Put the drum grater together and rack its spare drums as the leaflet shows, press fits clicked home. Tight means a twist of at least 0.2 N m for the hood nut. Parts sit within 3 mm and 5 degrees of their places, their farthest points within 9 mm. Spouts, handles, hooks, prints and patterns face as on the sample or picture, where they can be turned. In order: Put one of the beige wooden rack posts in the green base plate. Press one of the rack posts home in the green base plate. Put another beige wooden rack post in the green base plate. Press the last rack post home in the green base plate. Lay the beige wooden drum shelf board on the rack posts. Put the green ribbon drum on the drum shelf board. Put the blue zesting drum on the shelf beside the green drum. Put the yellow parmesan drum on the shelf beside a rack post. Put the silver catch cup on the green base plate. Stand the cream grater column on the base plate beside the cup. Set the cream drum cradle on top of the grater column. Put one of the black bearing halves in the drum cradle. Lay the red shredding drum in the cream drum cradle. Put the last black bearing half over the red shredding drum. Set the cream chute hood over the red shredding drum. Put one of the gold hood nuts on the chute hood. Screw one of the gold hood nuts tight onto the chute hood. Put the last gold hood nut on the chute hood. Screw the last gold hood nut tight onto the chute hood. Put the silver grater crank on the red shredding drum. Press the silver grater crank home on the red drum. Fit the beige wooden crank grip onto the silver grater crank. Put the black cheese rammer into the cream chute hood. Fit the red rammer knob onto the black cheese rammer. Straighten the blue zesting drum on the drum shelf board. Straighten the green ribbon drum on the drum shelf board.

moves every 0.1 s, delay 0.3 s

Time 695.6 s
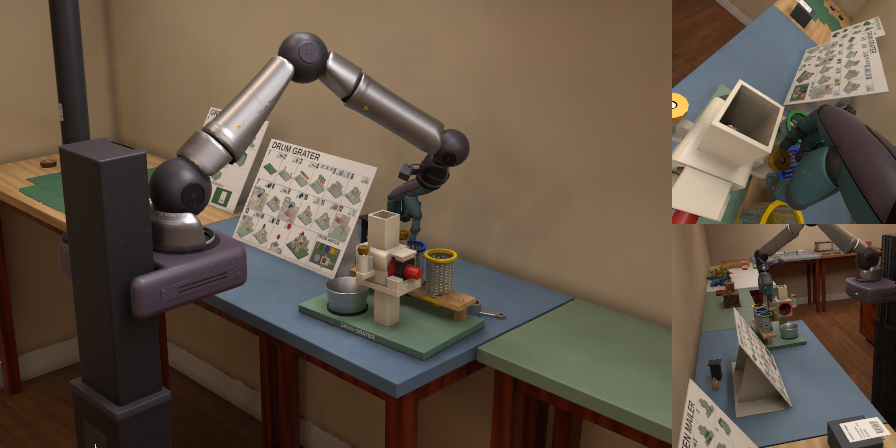C519 R537673718500600499429501570021t515522624i515572626m506544574r490541566l478539559e484576695

R500500498500476500500e506513508
R500500498499477500500
R500500498499479500500
R500499498499484500500
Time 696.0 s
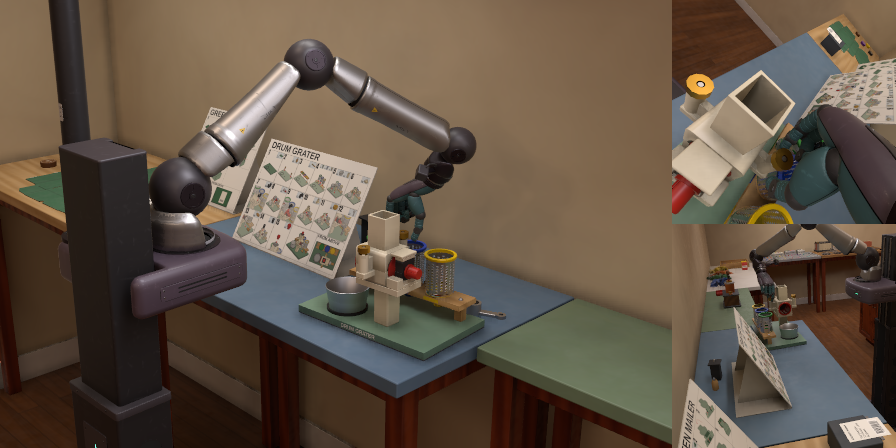C519 R537673718501600500413501549021t515522624i515572626m506544574r490541566l478539559e487579696

hold
R499499499500496500500
hold
hold
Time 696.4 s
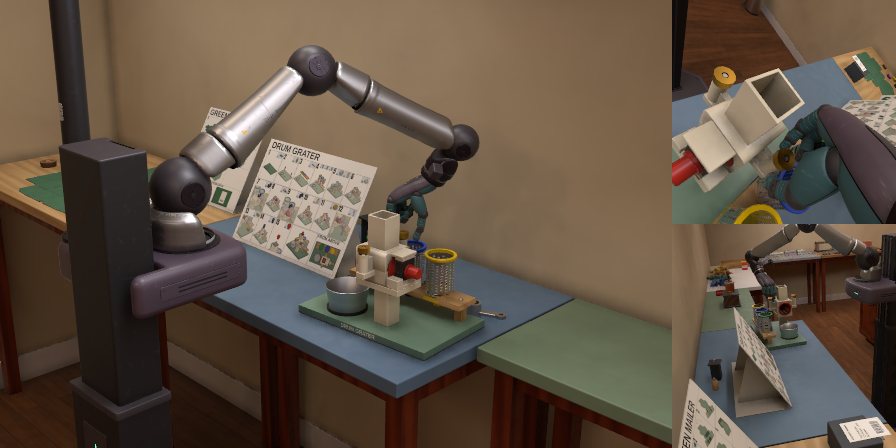C519 R537673717501600499405501531021t515522624i515572626m506544574r490541566l478539559e488582698

hold
Ri500497500
R498499501t500504500i500492500
R497499502i500492500
R497499502i500497500
Rt500503500
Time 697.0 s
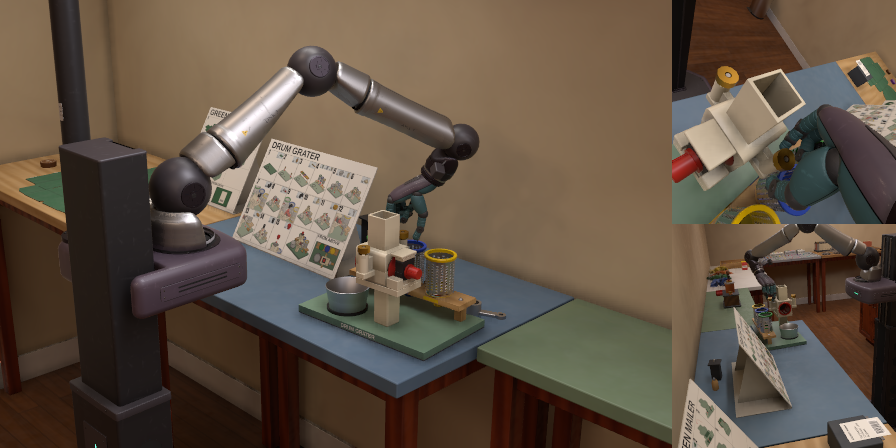C519 R537673717501600499405501530020t515523624i515570626m506544574r490541566l478539559e488582698

Rt500503500
hold
R499500499500503500500t500503500
R499499499500507500500t500503500
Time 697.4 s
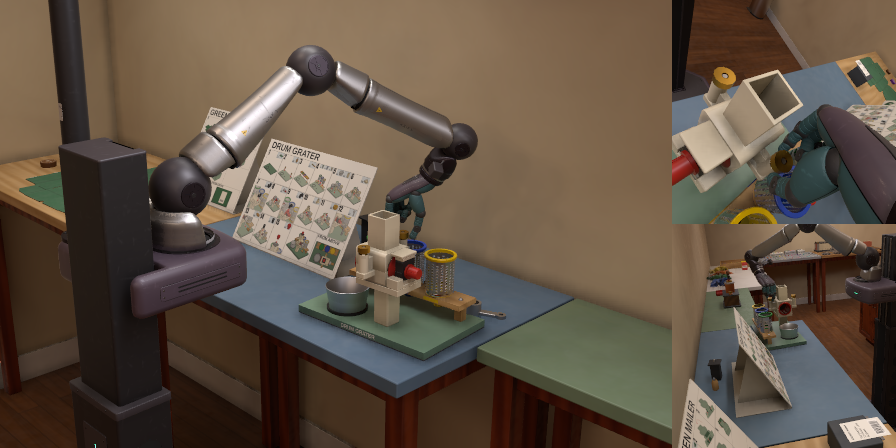C519 R537673718501600499405501530014t515527624i515568627m506544574r490541566l478539559e487582698

R499499499500509500500t500503500
R499499499501510500500t500506499i501487497
R499500499501511500500t502520493i504473490m500499497r500500498l501500498
R500500499500511500500t504533486i507462482m500500497r500500497
R500499499500511499500t506536483i508461480m500500497l501500497
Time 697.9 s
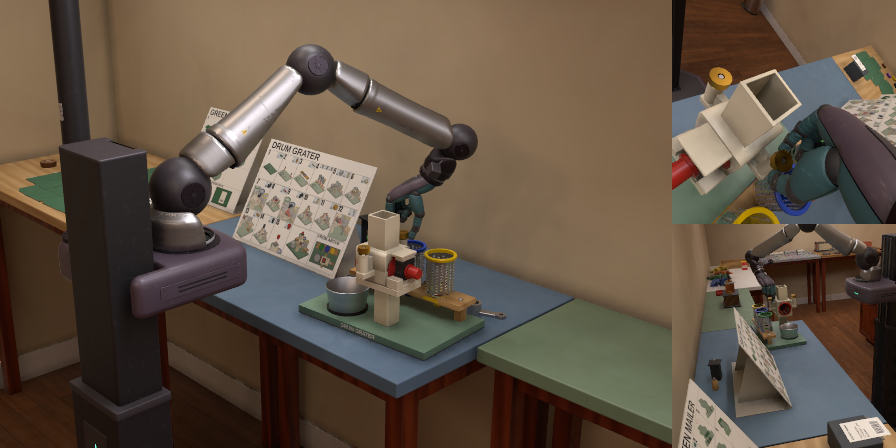C519 R537673718501600499407501537012t515529624i515568627m506544574r490541566l478539559e487581697

R501499500500511499500t506537483m500500497r500500497
R501499500501511499500m500500497r500500497l500500498
R502499501501511500500t502533484i508462480m500500497l500500498e497497500
R502499501501511499500m500500497r500500497l500500498
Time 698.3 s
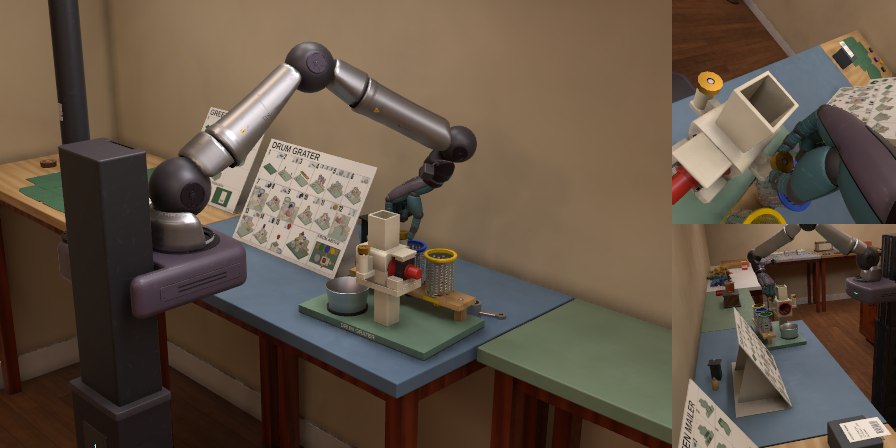C519 R536674718500600498412501548007t517532623i515564626m506544571r490540563l479539557e486579696

R502499502500510499500
R502498501500509499500t501533484m500500497r500501497l500501498
R502499502500507499500
R502499502501505499500m500500497l500501498
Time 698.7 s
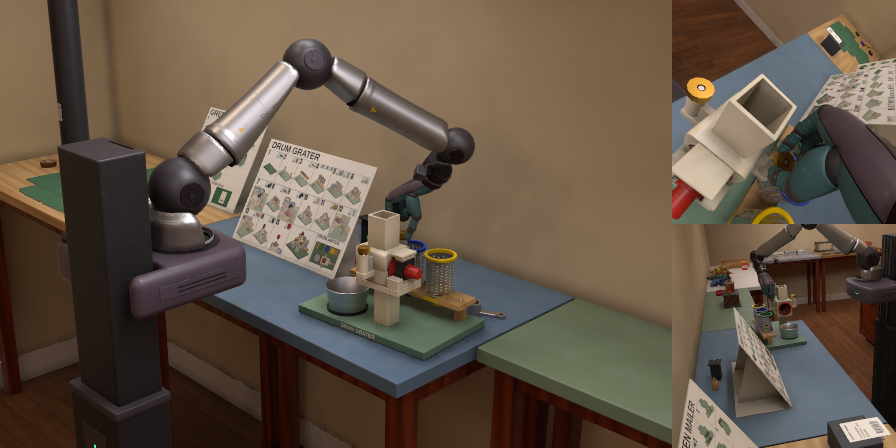C519 R536674717500600499418501558006t517533623i516564626m506544567r491540559l479540554e486578696

R502499502501504499500t503533484m500501498r499501499
R502499502501504499500
R502499502500504499500
R503499502500504499500t504533484m500500499r500501499l500501499
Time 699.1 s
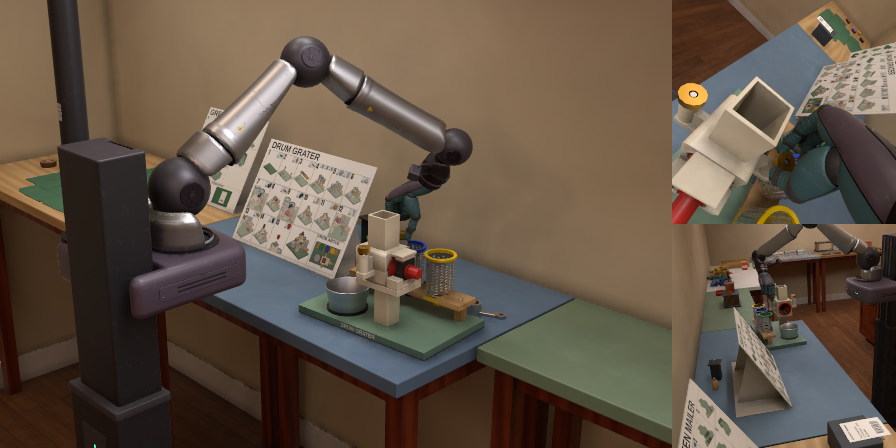C519 R536673717500600499423501563006t515533623i516564626m506544564r491541557l479541552e485577695

R503499502500504499500
R503499502501504499500
R503499502501504499500
R503499502501504499500
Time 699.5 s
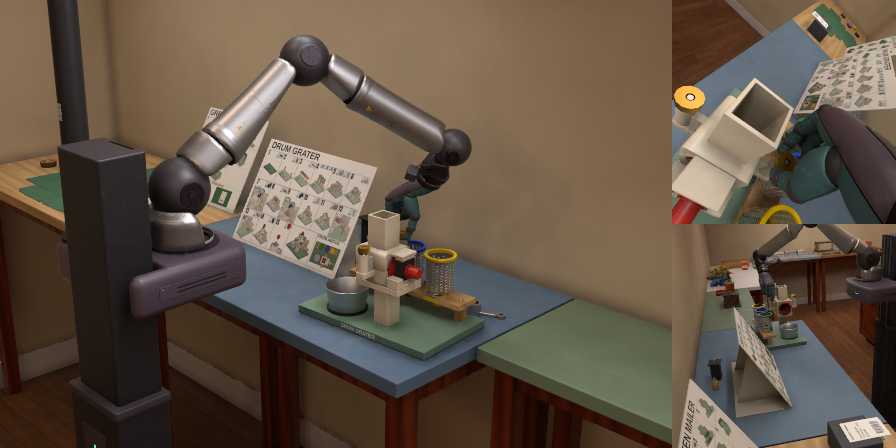C519 R536674717500600498425501566007t515533623i516564626m506545563r490542556l478541551e485576695

R503499502500504499500
R503498503500504499500
R503498503500504499500
R503499503501504499500
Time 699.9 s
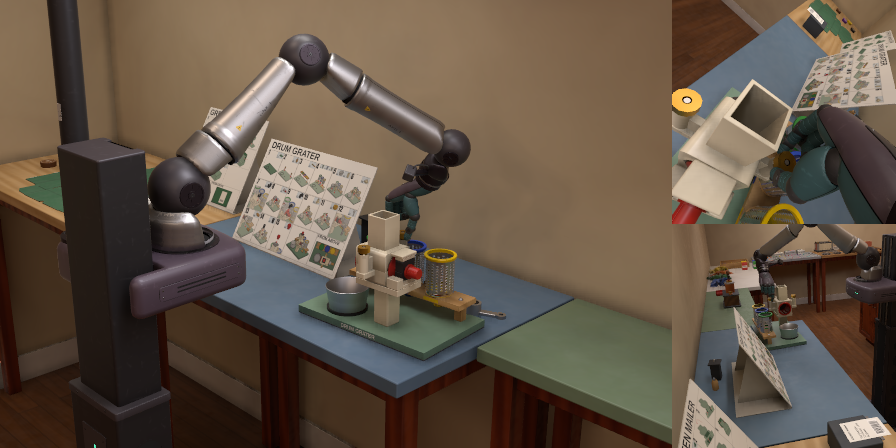C519 R536674717500600499428501569007t514533623i516564626m506545562r490542556l478542551e484576695

R503499503501505499500t507533483r500501500
R503499502501505499500
R503498502501505499500
R503498502501506499500
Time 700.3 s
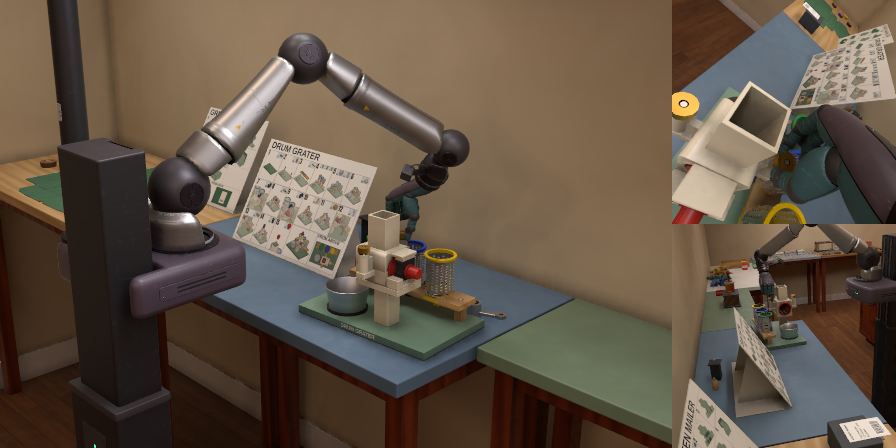C519 R536674717500600498431501572007t514533623i517564626m506545562r490543556l478542551e484575695

R500500500500499500500
hold
hold
Rt509535483i506465482
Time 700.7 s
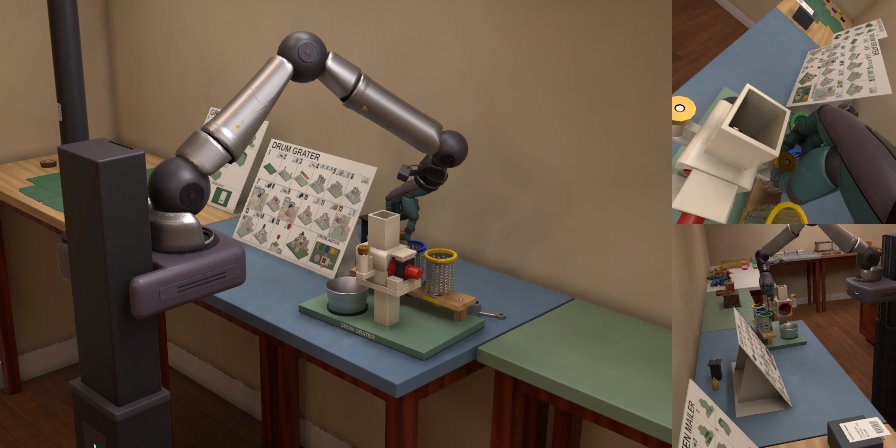C519 R535674717500600499434501575007t513532623i517563625m506545562r490543556l478542551e484574694

hold
hold
hold
hold
hold
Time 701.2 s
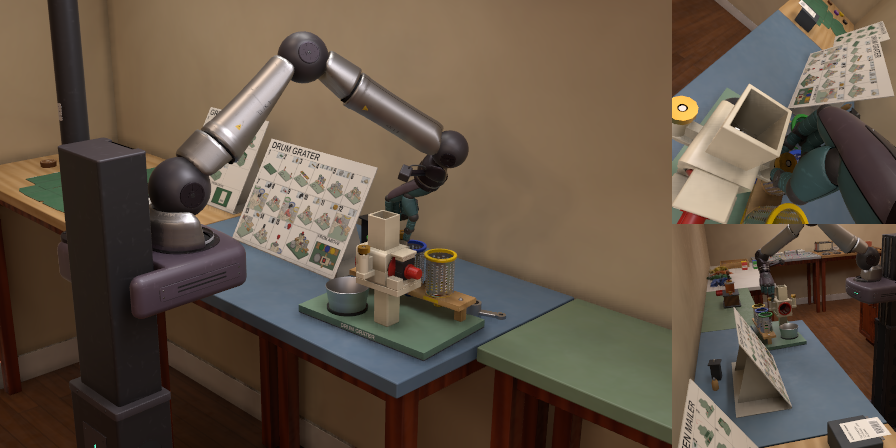C519 R535674717499600498432500573006t514532623i517561625m506545562r490543556l478542551e484575694

hold
R500500499500500500500
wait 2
Rt510535483i506466483
R502499501t501526487i506468482
Rt497517491i506469482
hold
Rt497516491i506470483
R506498499t496509494i504478488m500500502r500499501l500499501
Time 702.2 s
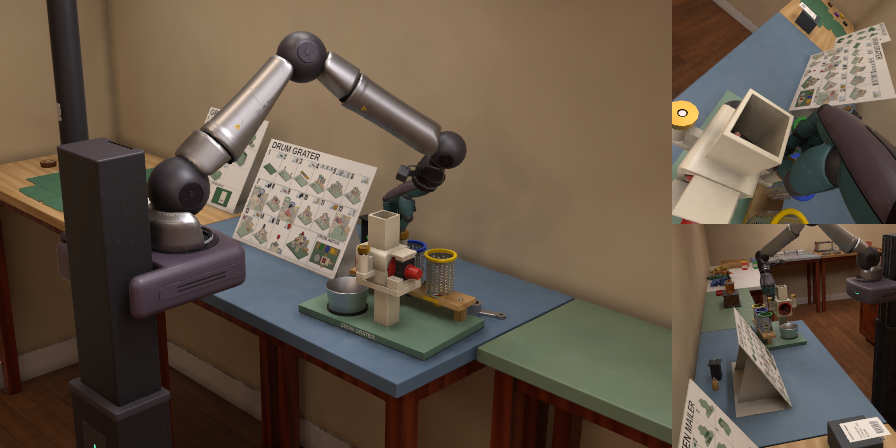C519 R534674717498600498432500573000t523549618i517554623m506545562r490543556l478542551e484575694

R507498499500501498500t494490502i500498498m500500504r500498503l501499504
Rt493474505i498516502m500499510r500496507l501498507
R507498499t493469506i497521503m500499506r500498508l500499504
Rt490465507i497521503
Rt488465506i499509501m500500502r500501503l500500502
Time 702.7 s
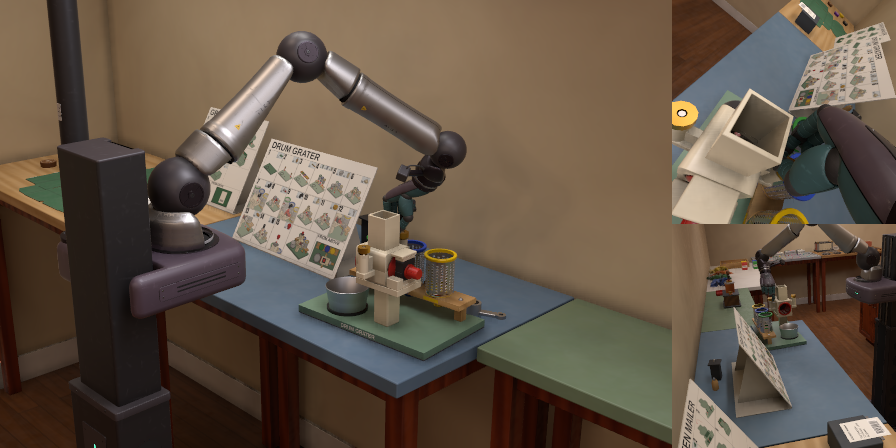C519 R534674717499600498432500573000t523549617i517555623m506544565r490542558l478541553e483574694

Rt494486501i500501500
Rt500502500i500497500m500500502r500500501
Rt502509500m500500502
Rt502508500m500500502l501500501
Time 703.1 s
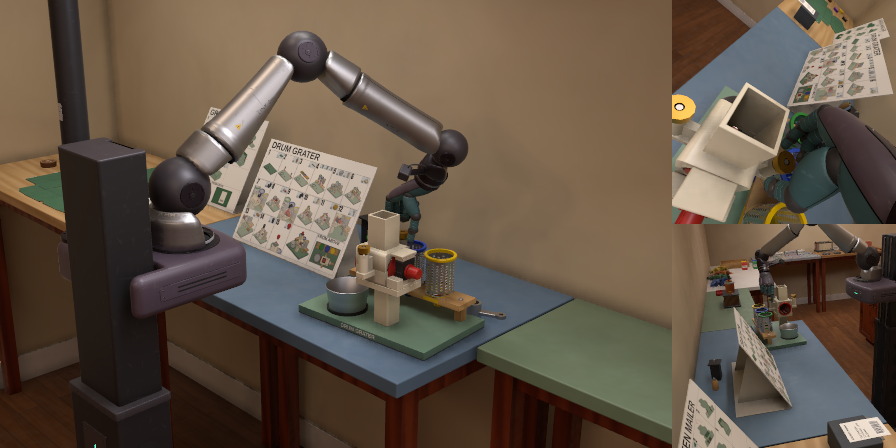C519 R536674717500600498433501574032t514513624i514576627m506543571r490540565l478540557e484574694

hold
Rl500499501
R499499500501495500500t500501500
R499499500501488500500
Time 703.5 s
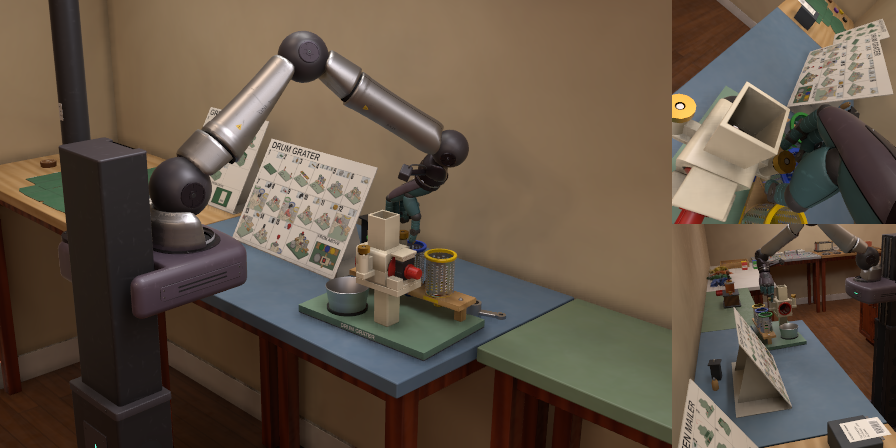C519 R536674717500600498433501574024t515520624i514574627m506543573r490540566l479540559e484574694

R500499501501481500500
R501499501500477500500
R501499501500476500500
R501499501500475500500t500501500
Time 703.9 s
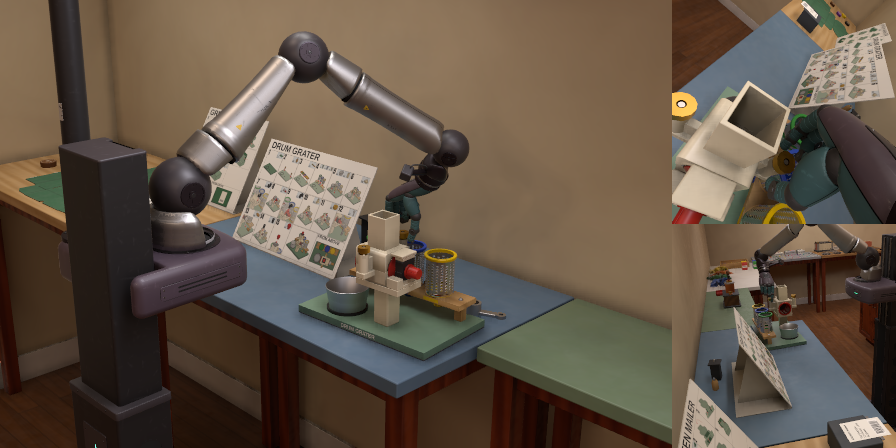C519 R536673718500600499427501569023t515521624i514574627m506543574r490540566l478539560e485576694

R501499501501476500500
R501498501501478500500e504513509
R501499501501484500500
hold
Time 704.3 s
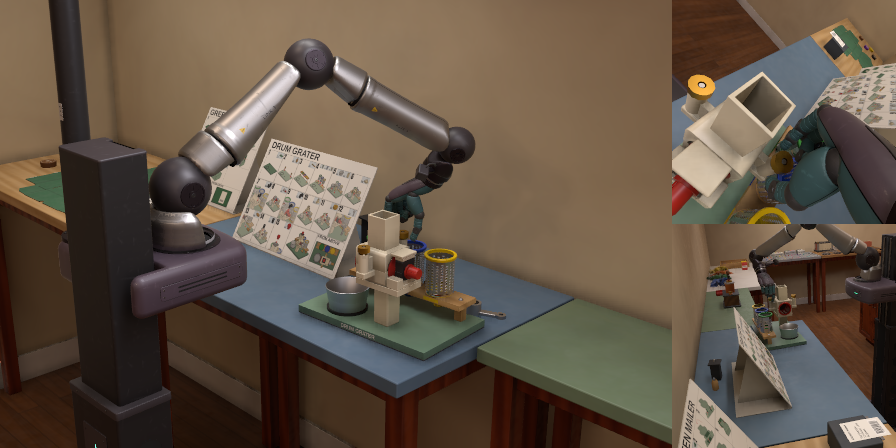C519 R536673718501600499411501546023t515521624i514574627m506543574r490540566l478539560e487579696

hold
hold
hold
R498499499t500503500i501490499
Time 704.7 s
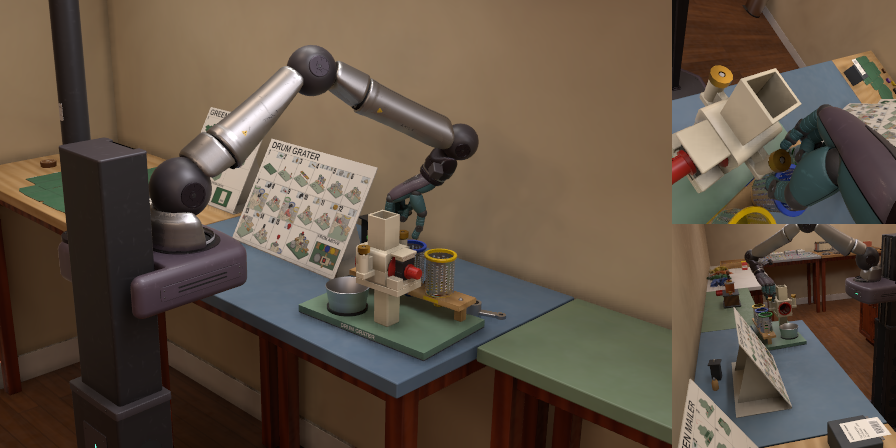C519 R537673719500600500405500531022t515522624i514574627m506543574r490540566l478539560e488582698

hold
Rt500503501i500490500
Rt500503500i500498500
Rt500504500i500499500
Rt500505500
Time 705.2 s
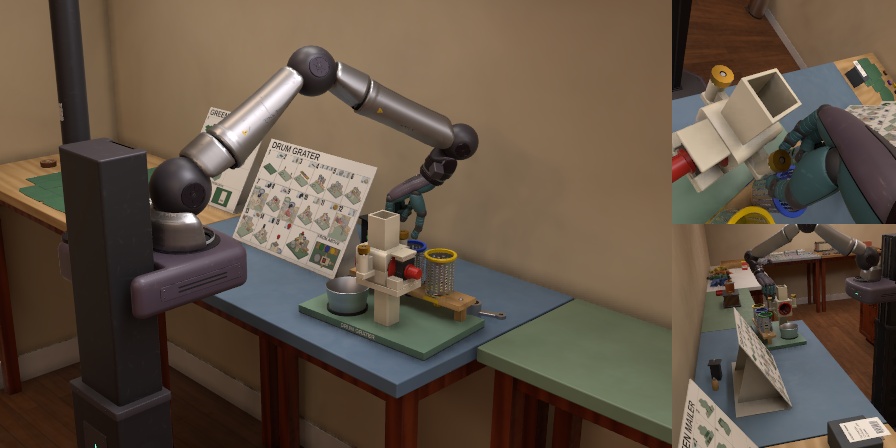C519 R536673719500600500405500530016t515524624i515567626m506543574r490540566l478539560e487582698

R499500498500503500500
R499500498500506500500t499500500i500496499
R499500499500509500500t501513496i503481494m500500499r500500499l501501499
R499499499500511500500t503527490i506468487m500500497r500500497l501500497
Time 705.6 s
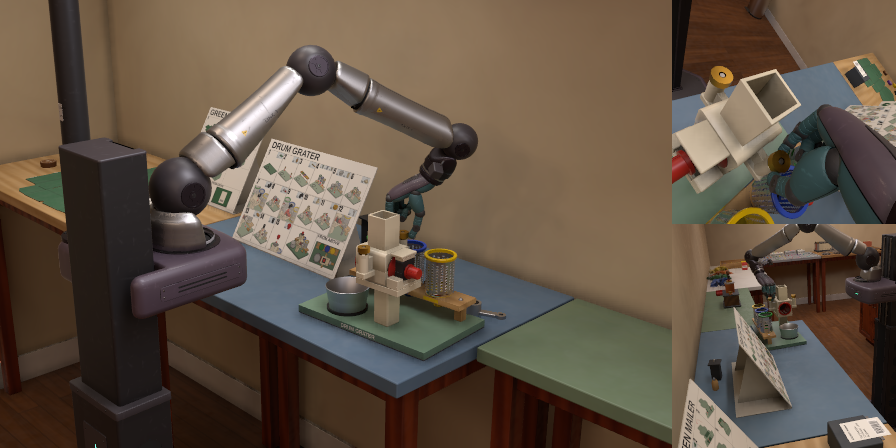C519 R536673719500600500405500530012t515528624i515566627m506544574r490540566l478539560e487581698

R500499499500511500500t505537483i508460479
R500499498500511500500m500500497r500500497l501500497
R500499498500511500500t505537483m500500497r500500497l501500497
R500499498500511499500i508461479m500500497r500500497
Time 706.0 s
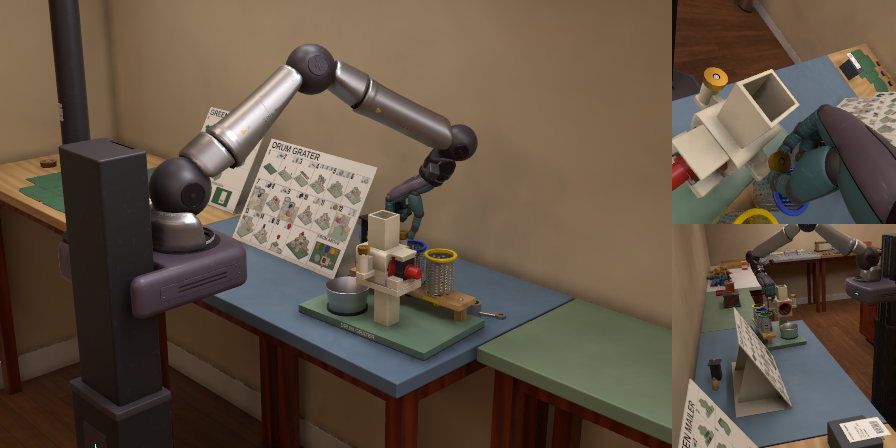C519 R536673719500600500408500540009t515529624i515563626m506544572r490540564l479539558e487580697

R500499499500511499500m500500497r500500497l500500498
R500499499500510499500
R500499499500510500500t508536483m500500497r500501497l500501498
R500499499501510500500
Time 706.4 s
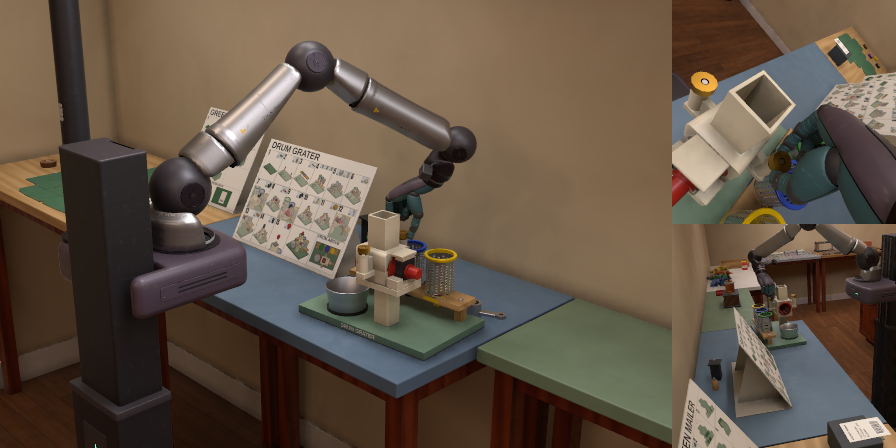C519 R536673719500600500414500551008t513530624i516563626m507544569r491540561l480539555e486578695

R500499499500509500500m500500497l500501498
R500499499500507499500t510536483m500500497r499501499
R500499500500505499500
R500499500500504499500
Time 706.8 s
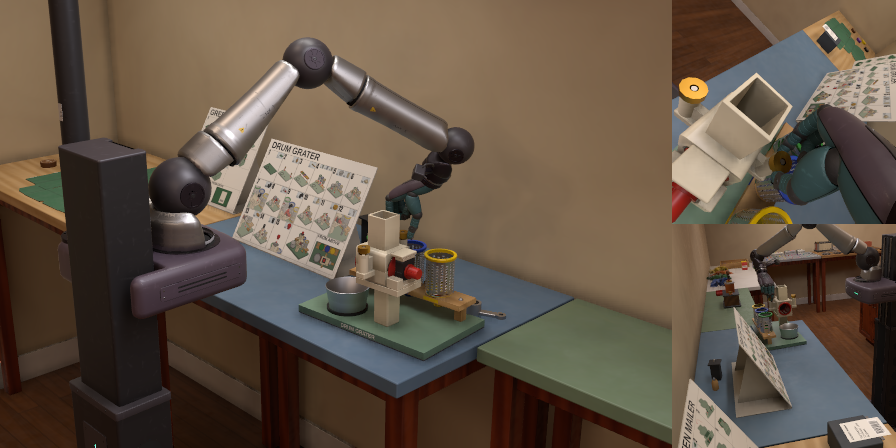C519 R536673718500600500420500560008t511530624i516563626m507544566r491541558l479540552e486577694

R501499500500504500500t512536483i507461480m500501499r500501499l500501499
R501499499500504500500
R500499499501504500500
R500499499501504499500
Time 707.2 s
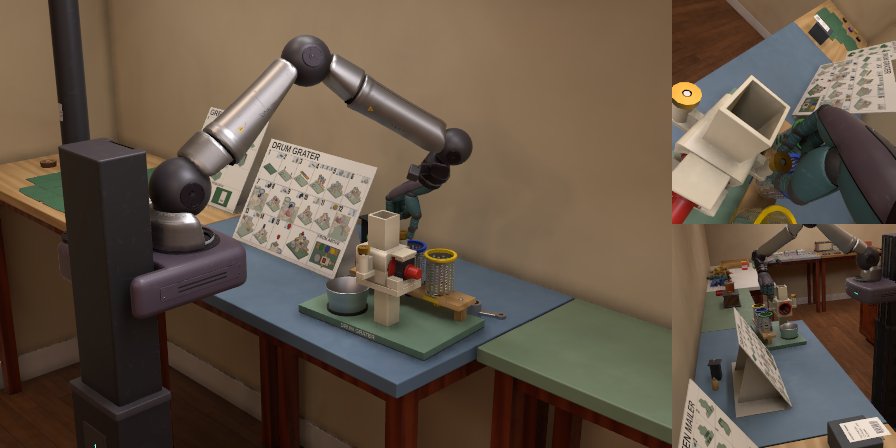C519 R536673718501600500424501565008t511530624i516563626m507544563r490541557l479540552e485576694

hold
R500499499500504500500t512536483r500501499
R500499499500504500500
R500499499500504500500
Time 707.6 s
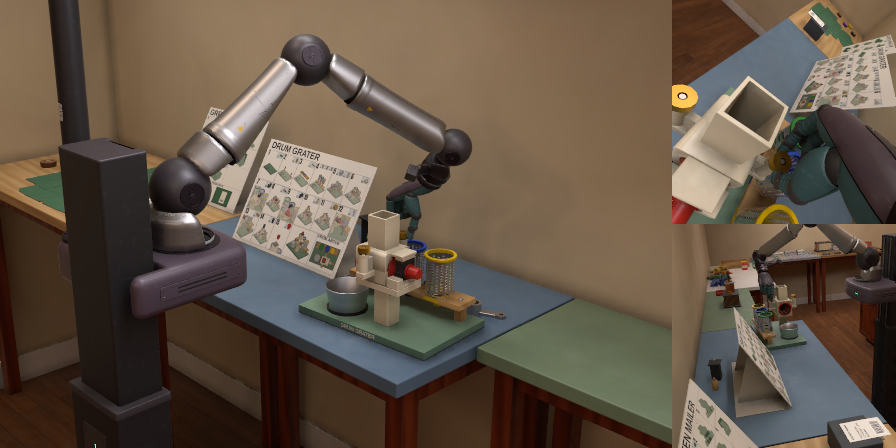C519 R536673719500600500426500568009t512531624i516563626m507545562r490542556l478541551e485575694

R500499499500506499500
R500499499500508500500t512536482i507461480
R500499499500510500500
R500499499500511500500e495496502
